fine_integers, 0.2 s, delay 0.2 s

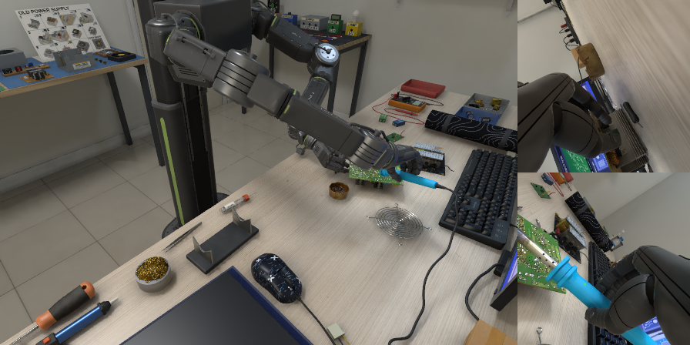R 701 -117 102, 38 27 -89, 30 87 39, 16, tips 13 23 104, 17 52 106, 3 52 106, -11 50 103, -23 47 92. L 549 -41 29, 88 29 -37, -31 95 0, 6, tips 13 -26 105, 13 -52 105, 5 -37 63, -8 -34 55, -18 -33 50. Base. Camera 689 -849 553, -39 72 -57, 88 48 -1
70133,-11664,10219,5386,27149,4907,1554,1344,2347,10413,1741,5166,10582,343,5155,10550,-1122,5036,10263,-2279,4741,9177,54900,-4127,2944,-3019,19325,2097,602,1294,-2579,10478,1319,-5224,10519,532,-3657,6273,-833,-3385,5549,-1804,-3313,5004,0,0,0

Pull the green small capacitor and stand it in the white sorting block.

70123,-11668,10260,5390,27128,4888,55,1328,3737,10010,1686,4226,10279,367,4847,10428,-1114,4867,10186,-2270,4766,9174,56191,-3679,2636,-3009,19334,2086,621,1299,-2574,10496,1310,-5254,10524,529,-3651,6293,-828,-3391,5502,-1744,-3290,5037,-2,2,0
